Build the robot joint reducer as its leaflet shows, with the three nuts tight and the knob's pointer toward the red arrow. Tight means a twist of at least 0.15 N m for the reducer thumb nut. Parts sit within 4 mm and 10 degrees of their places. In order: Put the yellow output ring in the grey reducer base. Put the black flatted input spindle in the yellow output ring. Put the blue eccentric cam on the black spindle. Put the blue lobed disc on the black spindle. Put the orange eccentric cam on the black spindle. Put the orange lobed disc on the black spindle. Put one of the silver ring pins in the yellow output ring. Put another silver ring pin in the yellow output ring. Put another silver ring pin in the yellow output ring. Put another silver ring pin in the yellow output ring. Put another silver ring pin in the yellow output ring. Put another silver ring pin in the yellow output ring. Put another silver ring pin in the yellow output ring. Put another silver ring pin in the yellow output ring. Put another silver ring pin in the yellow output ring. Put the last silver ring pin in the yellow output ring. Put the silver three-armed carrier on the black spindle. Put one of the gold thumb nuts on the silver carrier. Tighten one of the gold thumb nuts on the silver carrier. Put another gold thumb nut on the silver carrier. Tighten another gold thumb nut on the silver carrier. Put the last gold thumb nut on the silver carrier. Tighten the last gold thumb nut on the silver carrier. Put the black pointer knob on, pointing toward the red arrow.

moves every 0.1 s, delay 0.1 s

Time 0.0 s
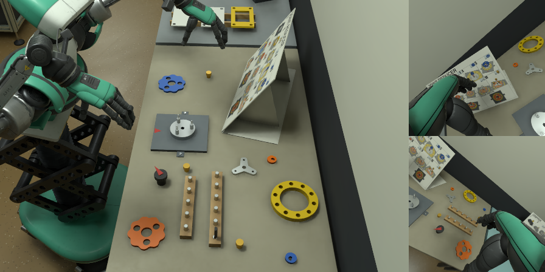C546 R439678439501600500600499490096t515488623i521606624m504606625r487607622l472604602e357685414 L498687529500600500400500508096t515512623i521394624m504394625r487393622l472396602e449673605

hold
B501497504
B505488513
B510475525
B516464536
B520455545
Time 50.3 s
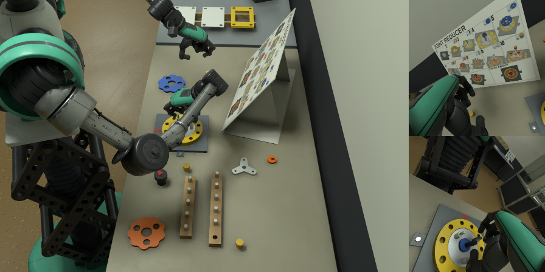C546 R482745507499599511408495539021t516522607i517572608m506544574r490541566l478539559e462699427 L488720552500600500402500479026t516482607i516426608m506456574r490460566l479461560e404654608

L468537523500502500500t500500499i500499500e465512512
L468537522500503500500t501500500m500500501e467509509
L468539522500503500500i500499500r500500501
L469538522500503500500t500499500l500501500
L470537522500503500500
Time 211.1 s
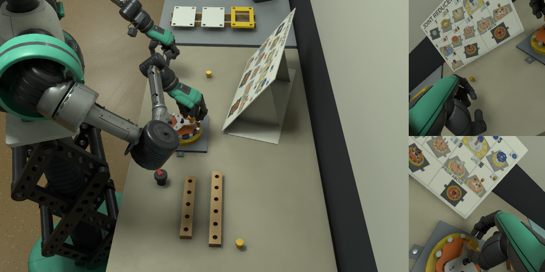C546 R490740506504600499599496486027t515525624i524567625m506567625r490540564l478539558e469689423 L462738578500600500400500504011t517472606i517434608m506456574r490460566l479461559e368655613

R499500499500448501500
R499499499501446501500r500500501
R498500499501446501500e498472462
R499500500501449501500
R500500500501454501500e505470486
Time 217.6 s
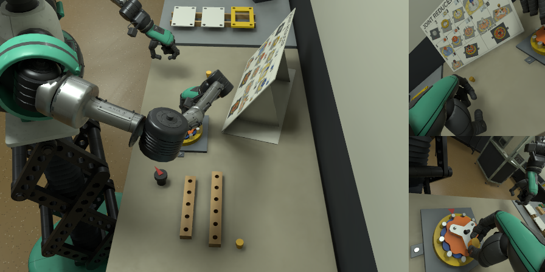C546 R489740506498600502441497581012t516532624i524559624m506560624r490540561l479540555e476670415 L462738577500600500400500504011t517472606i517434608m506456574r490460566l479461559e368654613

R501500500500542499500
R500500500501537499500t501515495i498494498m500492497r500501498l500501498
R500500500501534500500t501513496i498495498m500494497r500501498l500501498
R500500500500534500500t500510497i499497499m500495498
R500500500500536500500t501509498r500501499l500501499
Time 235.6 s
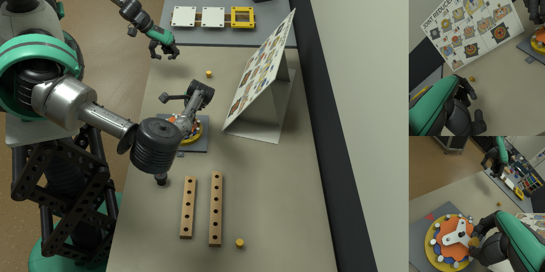C546 R489741506500600502494498600013t514533624i523561625m507560625r490540560l479540554e473668405 L462738578500600500400500504011t517472606i517434608m506456574r490460566l479461559e368655613

R499500500500537500500t503512497i499496499m499494498l500501498
R499500501500539499500t503511497r500501498l500501498
R500500501500542499500t503509498i500497499m500495498r500501499
R500499501500547499500t503508498l500501499
R501499501500552499500t502507498r499501499
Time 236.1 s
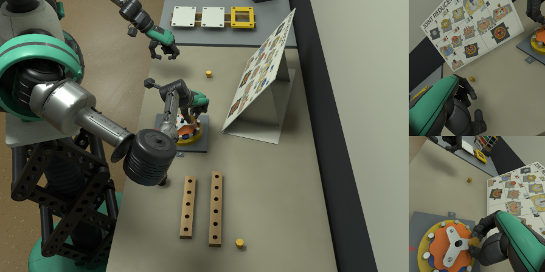C546 R489741506501600502566498575013t515532624i523562625m506561625r490541557l478541552e469677404 L462738578500600500400500504011t517472606i517434608m506456574r490460566l479461559e368655613

R501499502500554498500t502506498i499498499m500496498r499502499e502528538
R501499502499554498500t501506498r500501500
R501499501499554498500t501508498l501499501
R501498501499546498500t501505499i500499500m500498499e496520544
R500498501499524499500t501501500i501500500m500499500l500501500
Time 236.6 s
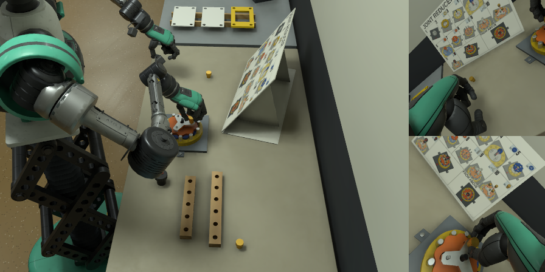C546 R489741506502600500599498488014t515531624i523561625m506560625r490543556l478541552e468691426 L462738578500600500400500504011t517472606i517434608m506456574r490460566l479461559e368655613

Rt501499500i500501500m500501500r499500499l500501499
R501499500t501499500i500502500m500501500
Rt501498500i500503500m500502500
Rt500498500i500503500m500503500
Rt500496500i500503500m500504500
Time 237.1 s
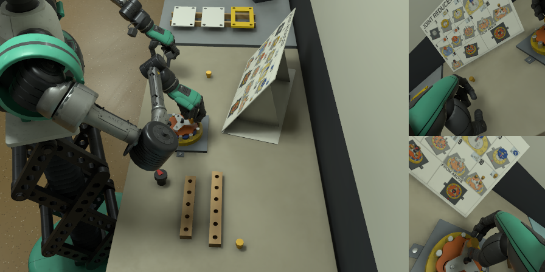C546 R490741506503600499597497476019t515528625i524564625m506562625r490542556l478542551e468692428 L462738577500600500400500504011t517472606i517434608m506456574r490460566l479461559e368654613

Rt500497500m500504500r500500501l500499501
Rm500503500r500500503l500500503
R500500499500493500500i500501500m500502500r500499503l500499504
R500500500500474500500r500498506l501498506
R500500500501456500500t500501500r500500504
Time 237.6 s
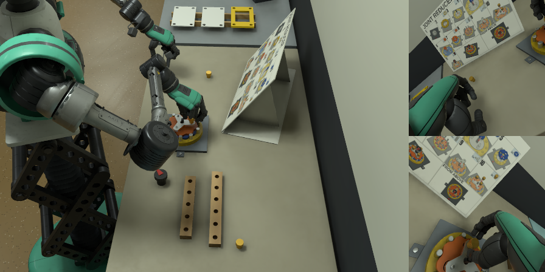C546 R490741506503600498598497480026t515525625i523566625m506567625r490542558l478542553e468691427 L462738578500600500400500504011t517472606i517434608m506456574r490460566l479461559e368654613

R499500499501448501500r500500504l500499502e503473453
R499499498501447501500r500500502l500500502
R500499499501447501500r500500502
R499500500501448501500i500501501r500500502e500471473
R500500500501453501500e505468485
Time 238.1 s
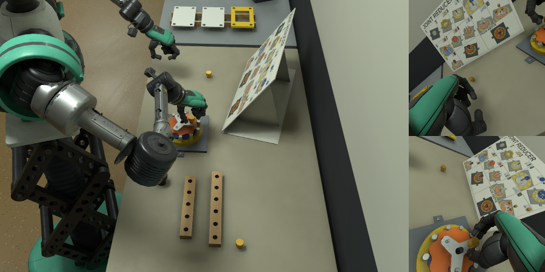C546 R489741506502600500577498564025t515526625i523567625m506567625r490541564l478540559e469679406 L462738577500600500400500504011t517472606i517434608m506456574r490460566l479461559e368655613

R501499499501458501500r500499501l501499501
R501499499501462501500
R501499499502465501500
R502499500501467501500
R502499500501465500500
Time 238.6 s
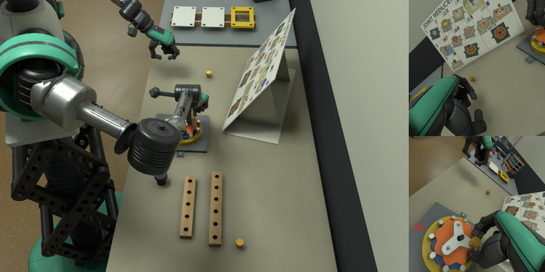C546 R489741506500600502510498599026t515526625i523568626m506567625r490540566l479539560e473665404 L462738578500600500400500504011t517472606i517434608m506456574r490460566l479461559e368654613

R500499501501460501500e502521517
R499499501501456501500t500504500i500496500m500497500
R499500500500451501500t500506500i500493500m500495500
R501499500500448501500
R500499500500447501500t500502499i500498499m500499500
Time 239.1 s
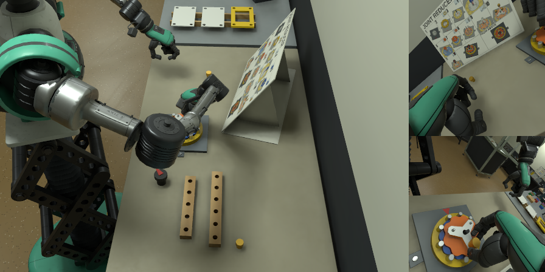C546 R489741506498600502431497573018t515530625i524563626m506564625r490540566l479539560e476673420 L462738577500600500400500504011t517472606i517434608m506456574r490460566l479461559e368655613

R500499500500451500500t500506498i500497499m500498499l500501499e507498550
R500499501499469500500t500513496i499495498m500495498r500500497l501500497
R500499501499492500500t500519494i499492498m499492497l501500497
R500500501499519499500t500520493i499492497m499492497r500500497l501500497
R499500501499541499500t500520493r500500497l501500497e496500459
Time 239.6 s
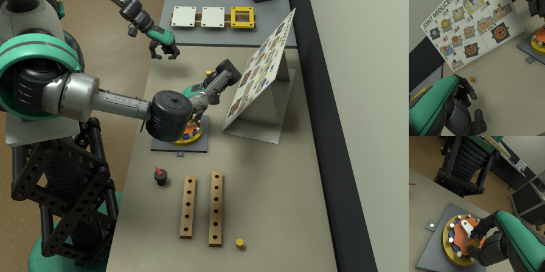C546 R489741506496600501405496529012t517532624i523559625m506561624r490540563l479539557e477673430 L462738578500600500400500504011t517472606i517434608m506456574r490460566l479461559e368655613

R499500501499552499500t499518494
R500500501500553499500t499517494i499494498r500500497l500500498
R500500501501550499500t500516495m500494498r500501497l500500498e490491458
R501500501500546499500t500515495i499495499l500500498
R502500501500542499500t500514496i499496499r500501498l500501498
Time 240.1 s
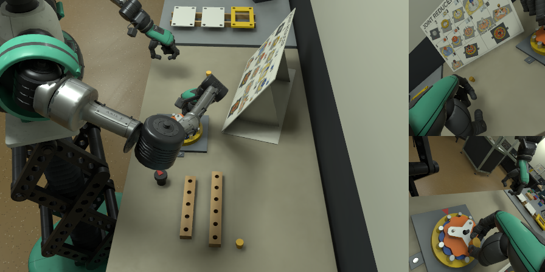C546 R489741506498600502457498590012t516533624i524558624m506561625r490540559l479539554e474671411 L462737577500600500400500504011t517472606i517434608m506456574r490460566l479461559e368655613

R501500500501538500500t500513496m500495498r500501498
R501500500501535500500t500512496e494501488
R501501501500535500500t499510497i499497499m500496498r500501499l500501499
R501500501500538500500t500509497r500501499
R502500500500540499500l500501499
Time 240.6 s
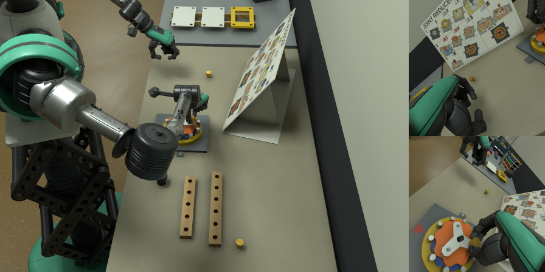C546 R489741506500600503532498595012t516533624i524559625m506562625r490542557l478541552e470672402 L462738578500600500400500504011t517472606i517434608m506456574r490460566l479461559e368655613

R502500500499545499500t501510497r499501499
R503499501499550499500t501511497i499496499m500494498l500501500
R503499500500553499500t500512496i499495498e501527532
R503499500500554498500t500513496
R502499499499554499500t500512496e500525548
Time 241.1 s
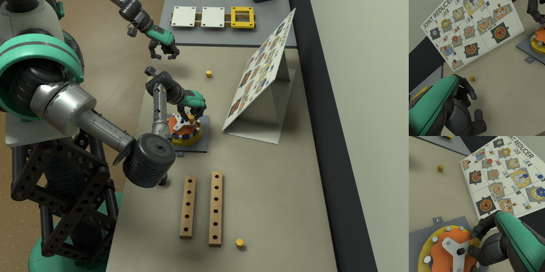C546 R489741506502600501594498535012t517532624i524559625m507562625r489543556l478542551e468686414 L462738578500600500400500504011t517472606i517434608m506456574r490460566l479461559e368655613

R502499499499552499500t500511497i499497499m500496498
R501499499498534499500t500504499i500499500m500498500
R501499498499511500500t500500499i500501500m500501500
R501499498499484500500t500499500i500501500m500501500
R500500498500461500500t500499500i500502500m500502500e506480464
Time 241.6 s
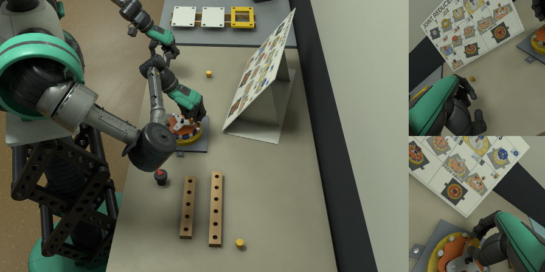C546 R490741506503600499598497479015t517530624i524559625m507562625r489543556l478542551e467692425 L462738578500600500400500504011t517472606i517434608m506456574r490460566l479461559e368655613

R499500499500449501500t499499500i500503500m500503500
R499500499500446501500t499498500i500504500m500504500
R499500499500445501500e499471459
R498501499501446501500i500502500
R498500500501450501500i500503500r500500503l501498502e503470479
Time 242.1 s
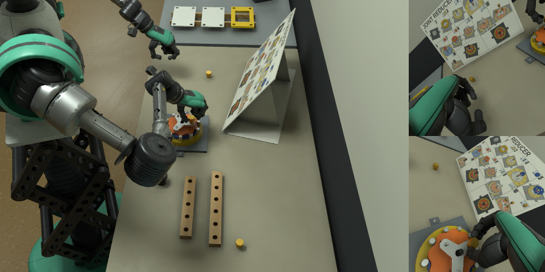C546 R490741506503600500576498565023t517527625i524563625m507566625r489543556l478542551e468678404 L462738577500600500400500504011t517472606i517434608m506456574r490460566l479461559e368655613

R499499499501456501500t499499500i500503501r500499504l500499503e508468491
R500499499501460501500m500501500r500498507l501498506
R500499499502463501500t499499500l500500504
R501499500502465501500i500501500r500501503
R501499500501466501500t499500500r500500502l500500502
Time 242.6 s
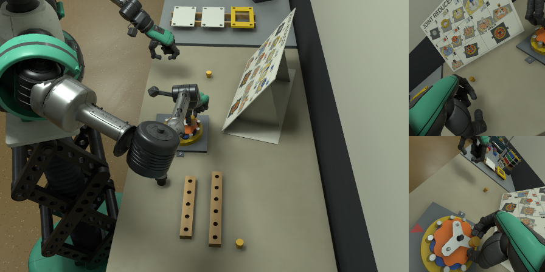C546 R489742506501600502510498599026t516526625i524567626m507567625r490541563l478540557e473666404 L462738578500600500400500504011t517472606i517434608m506456574r490460566l479461559e368655613

R500499501501463501500r500500502
R499499501501458501500r500499503
R500499501501454501500t500506500i500495500m500496500l501499502
R500499501500450501500
R500499500500448501500i500495500m500496500
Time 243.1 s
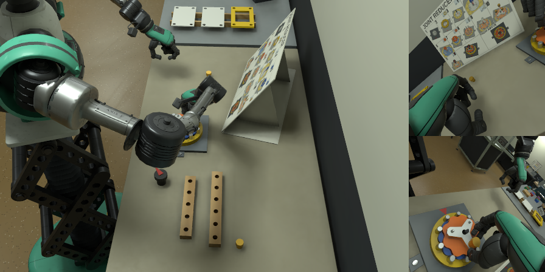C546 R489741506499600502446497584024t515527625i524567625m507567625r490541566l478540559e475670413 L462738577500600500400500504011t517472606i517434608m506456574r490460566l479461559e368655613

R500499500500447501500t500501500i500499500m499500500
R500499500500459501500t500506498i500498499m499499499r500500499l500500499
R500499500499480500500t501514496i499495498m499495498r500500497l501500497
R500500500499506499500t501521493i498491497m500491497e501496496
R499500501499532499500t501520492r500500497l501501497
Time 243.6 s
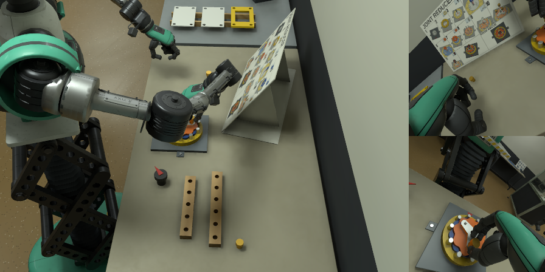C546 R489741506496600501403496525013t517532624i523560624m506562624r490540565l479539558e478672432 L462738578500600500400500504011t517472606i517434608m506456574r490460566l479461559e368655613

R499500501499548499500t500520492i499493498m500492497r500500497l501500497
R499500501500553499500t500519493e492496450
R500500501500552499500r500500497l500500498
R501500501500548499500l500500498
R501501500500544499500t500518494i499494498m500493497r500501497l500500498
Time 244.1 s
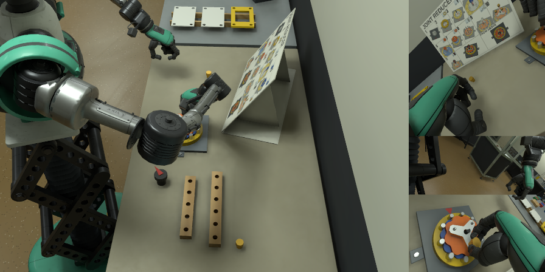C546 R489741506498600502457498590012t517533624i523559624m506562624r490540560l479539554e474670409 L462738577500600500400500504011t517472606i517434608m506456574r490460566l479461559e368655613

R501500500501540499500t500517494r500501497l500501498
R501500500501536500500t499516495i499495499m500493498
R501500500500534500500t499515495m499493498r500501498
R501500500500535500500l500501499
R502501501500537500500t500513496m499494498r500501499
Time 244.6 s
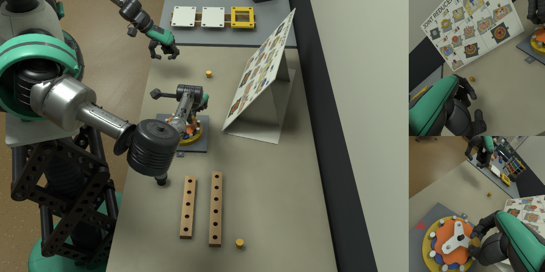C546 R489741506500600502525498597012t516534624i523559625m506562625r490541557l478540552e471669402 L462738578500600500400500504011t517472606i517434608m506456574r490460566l479461559e368655613

R502500501500539499500t500512497i499496499m500494498r500501499l500501499
R502500500499545499500t500511497i499497499m500495498
R503500500499551499500t499510497r500501499e500527525
R503500500500554499500t499508497i500498499m500496499
R503500499500554499500t499507498m500497499e502526543
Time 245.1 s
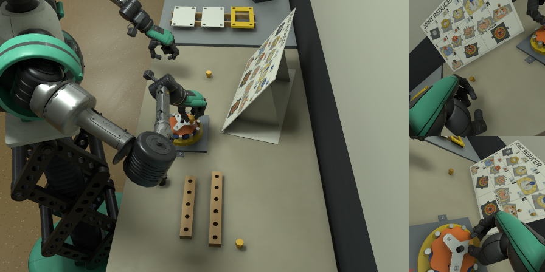C546 R489741506502600501583498556012t517533624i523559625m506562625r490543556l478542551e469680407 L462738578500600500400500504011t517472606i517434608m506456574r490460566l479461559e368655613

R502499499499554499500i500499500
R502499499498548499500t501506498m500499499
R501499500499528500500t501503499i500499499m500501500
Rt502501500i500499500m500502501
R501500500499500500500t502500500i500501500m500503501
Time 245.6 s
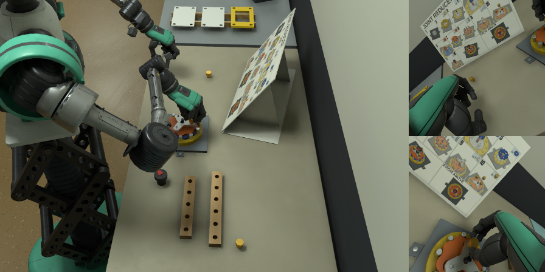C546 R489741505503600499597497476015t513530624i524560625m506561624r490543556l478542551e468692427 L462738578500600500400500504011t517472606i517434608m506456574r490460566l479461559e368655613

Rt502499500i500502500m500503501
Rt502499500i500503500m500503500
Rt502498500i500504500m500504500
Rt502498500m500502500
Rm500501500
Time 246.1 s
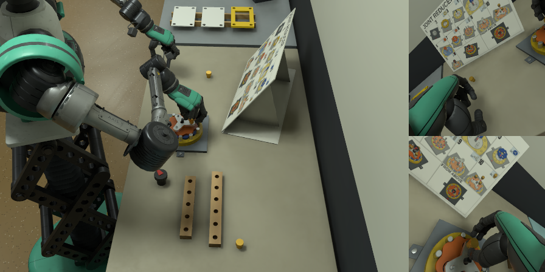C546 R490741505503600499597496476023t515527625i524564625m506566625r490543556l478542551e468692427 L462738578500600500400500504011t517472606i517434608m506456574r490460566l479461559e368655613

R499500500500489500500i500502500r500499502l500499501e503492490
R500501499500468500500i500502500m500501500r500498506l501498505
R500502498500451501500t499500500r500499505l500499504
R500502498501445501500i500501500r500499503l501499506e501472451
R500500499501444501500r500500502
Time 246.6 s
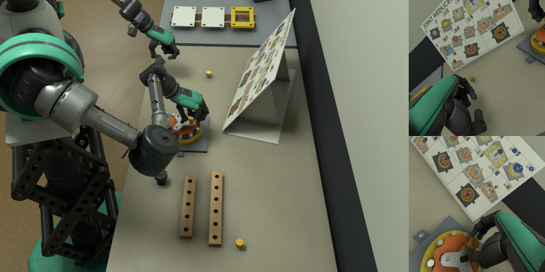C546 R490742506503600499596497527026t515526625i524567625m506567625r490541561l478540555e469683412 L462738578500600500400500504011t517472606i517434608m506456574r490460566l479461559e368655613

R499500500501443501500i500501500l501499504
R499499501501447501500r500500502l500500502e502469478
R500499500501456501500r500500502e507469492
R501499500501463501500
R502499499501466501500t500505499i500497500m500497500r500499503
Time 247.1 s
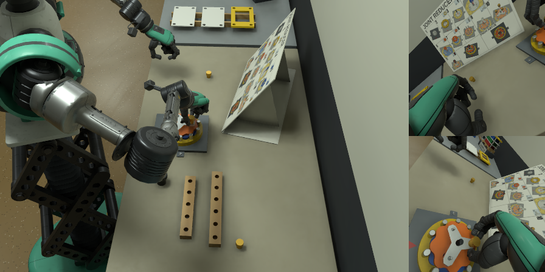C546 R489742506501600501536499593026t515526625i524568625m506567625r490541564l479539559e472668403 L462738578500600500400500504011t517472606i517434608m506456574r490460566l479461559e368655613

R502499499501468501500t500506499i500496500m500496500
R502499500501469501500t500506500i500496500m500496500
R500499502501468501500i500496500m500495500e503510511
R500499502501462501500t500503500i499500500m500496500e500526516
R499500501501452501500t500499500m500495500
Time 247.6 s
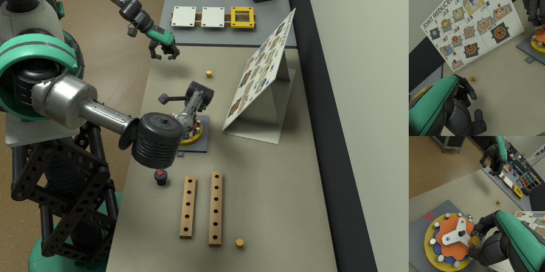C546 R490742506499600502477498597016t515531625i524563625m506562625r490540566l479539559e474669409 L462738578500600500400500504011t517472606i517434608m506456574r490460566l479461559e368655613

R499499500501460501500t500503499i500499500m501500500
R498499501500480501500t501515495i499492498m500495497r500500498l500500499
Rt503527490i498486496m500490495r500500497l501500497
R499499500500500500500t502525491i498489496m499490495
R499499500500514500500t503526490m499490495r500500497
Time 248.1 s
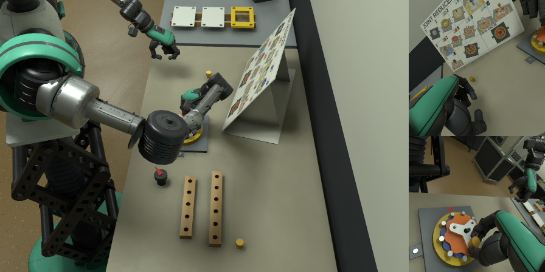C546 R490742506497600502437497577012t515533624i523561625m506560625r490540564l479539557e475673416 L462738578500600500400500504011t517472606i517434608m506456574r490460566l479461559e368655613

R500500500499534499500t503528488i499488496m499488494r500500497l500500498
R500500500499544499500t504531486i498487495m500487494l500500498
R500499500500541499500t506530486r500500497l500500498
R500499500501536499500i497487495r500500497l500501498e497486484
R501500500501533499500m499486493l500501498
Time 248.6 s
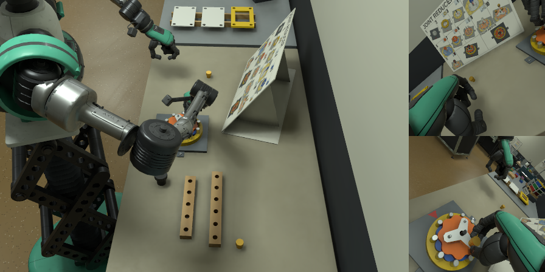C546 R489742506500600502492498600011t511535623i524560625m506561625r491540560l479539554e472668405 L462738577500600500400500504011t517472606i517434608m506456574r490460566l479461559e368655613

R500499500500533500500t509529487m499485493r499501498l500501498
R501499500500534500500
R501499501500535500500t513529487i497487495r500501498l500501498e494516499
R501499500500542499500
R502499500500551499500e497527515
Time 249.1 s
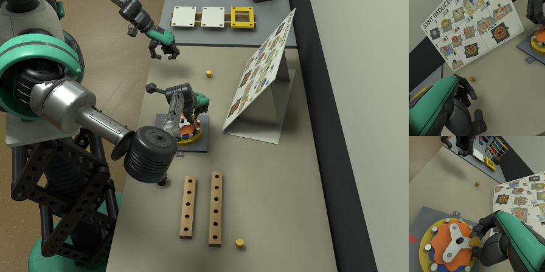C546 R489742506501600502552498585010t508535623i524559624m507561625r490541557l478541551e469674403 L462738578500600500400500504011t517472606i517434608m506456574r490460566l479461559e368654613

R502498500500556499500t516529487m498483492r499502499
R502498500499558499500e503529541
R500497502499557499500t518529487i496486494m499490495
R498497504499556499500t514525489m499498499r500501500
R498497505500539499500t507511496i499494498m500501500e497517541
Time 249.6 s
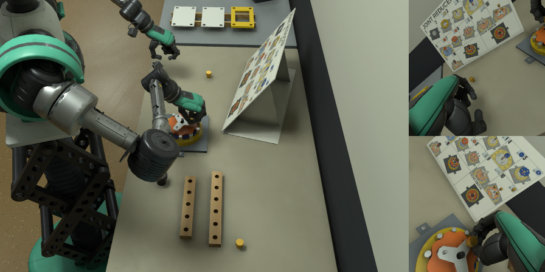C546 R490743504503600500600497499001t509539622i523559624m506550620r490542556l478541551e468690422 L462737577500600500400500504011t517472606i517434608m506456574r490460566l479461559e368655613

Rt499498501i501502501m500501501r500499500
Rt500496501i501503501m501501500r500499500
R499498505t500495500i502504500m500502500
R498499504t502495500i501504500m500503500
R498498504t502493501i501505500m500504500
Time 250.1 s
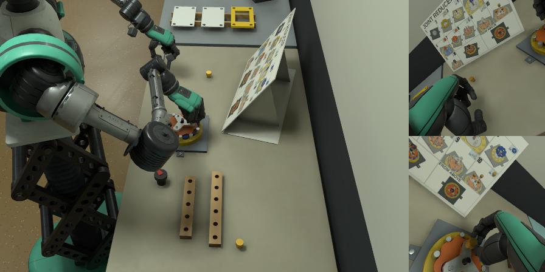C546 R490742504504600499597496475005t506537622i524562624m506554621r490542556l478541551e468691427 L462738577500600500400500504011t517472606i517434608m506456574r490460566l479461559e368655613

R499498504t506490502i500506501m500511502r500500503l500499503
Rt509490502i500503501m500513503r500499503
Rt510492501m500513503r500499507l501498506
Rt504498501m500505502l500500504
Rt500501500m500500501r500500503l500500503
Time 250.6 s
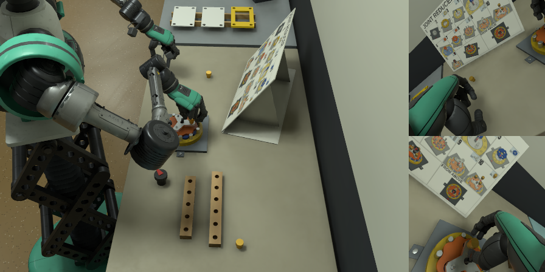C546 R490741506503600499597497476028t515524624i524568626m506568625r490541560l478540554e469691428 L462738578500600500400500504011t517472606i517434608m506456574r490460566l479461559e368655614

Rt498502500m500497500r500500502l500500502
R500500500500493500500m500498500r500500502
R501500500500472500500
R501500499500453500500r500500502l501500501
R500500498500445501500e502472451
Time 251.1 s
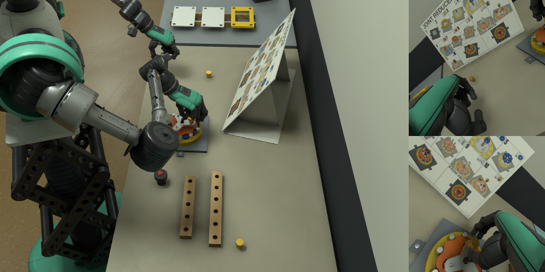C546 R490742506503600499600497503027t515525624i524567626m506568625r490541565l478540558e469686418 L462738578500600500400500504011t517472606i517434608m506456574r490460566l479461559e368655613

R499500498500444501500
R499500499501444501500l500500501e499469464
R499500500501446501500t500503500i500495500m500496500
R500499500501454501500t500504500i500494500m500495500e506468489
R501499500502462501500t500504500i500494500m500495500
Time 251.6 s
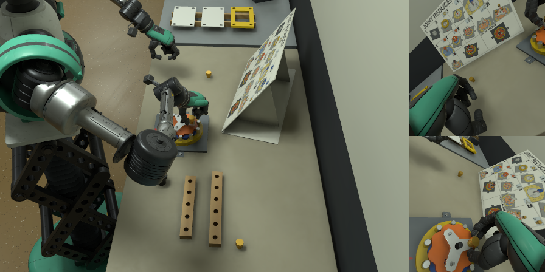C546 R489742506502600501559499581025t515526624i524566626m506567625r490541566l479539559e470674403 L462738577500600500400500504011t517472606i517434608m506456574r490460566l479461559e368655613

R502499500501466501500t500504500i500494500m500495500
R501499500501467501500t500504500i500498500m500495500
R501499500501468501500t500504500i499499499m500497500
R501499500500469501500t500504499i499494498m500497499e503508511
R499499500501474501500t501516495i498487496m500492496r500500497l500500498
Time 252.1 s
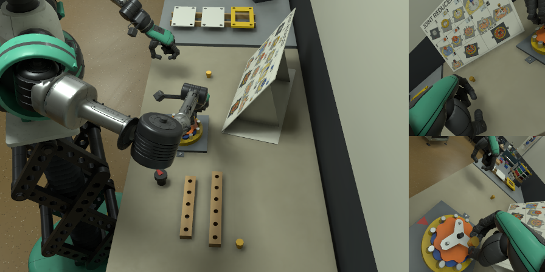C546 R490742506500600502492498600015t515531625i524562626m506560626r490541566l479540560e474665407 L462738578500600500400500504011t517472606i517434608m506456574r490460566l479461559e368655613

R499499500501486501500t503526489i497481493m499487493
Rt503530487i496481493m499486493r500500497l501500497
Rt502531486i496481492m499486493r500500497
R499499500500506499500t502530487r500500497l501501498
R499499499500518499500r500500497l500500498
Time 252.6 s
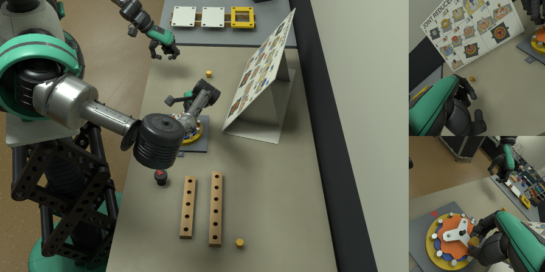C546 R490742506499600503476497597011t516533624i525560626m506558625r490541562l479540556e474667408 L462738578500600500400500504011t517472606i517434608m506456574r490460566l479461559e368655613

R499499499500528500500i495481493r500500497l500500498
R499499499500532500500e496496490
R499499499500532500500r500501497l500501498
R499499500500533499500
R500499500500534499500t509529487i494484493l500501498
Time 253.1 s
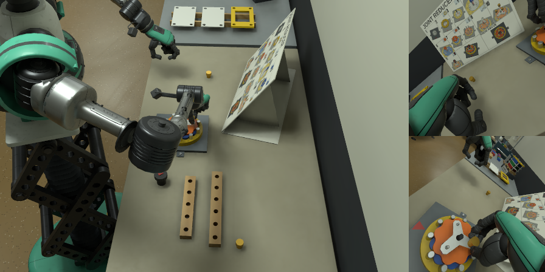C546 R489742506500600502527498596008t510534623i527556625m506559625r490541558l479540553e472667403 L462738578500600500400500504011t517472606i517434608m506456574r490460566l479461559e368654613

R501499500500539499500t512529487m500485492r499501498l500501498
R502498499500548499500e497526513
R502498499500555499500t518528488i494487494m498482491r500501499
R502497499500558499500e503528538
R501497499499558499500t521527488i494485493r500501500
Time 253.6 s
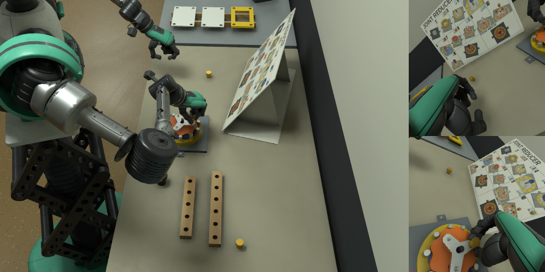C546 R490742506502600502584497554005t504537622i526555625m507559625r490542556l478542551e470678408 L462738578500600500400500504011t517472606i517434608m506456574r490460566l479461559e368655613

R500497499499557499500t514526489i495483493m502487494e500526553
R497497502499543500500t511522491i496485494m502493497
R496498504499520500500t509508497i498495497m501501500r500499502l501498502
R497498504499504500500t507492502i500508500m501513503r500498505l500499504
Rt506485503i501510500m501517503r500498509l500498505
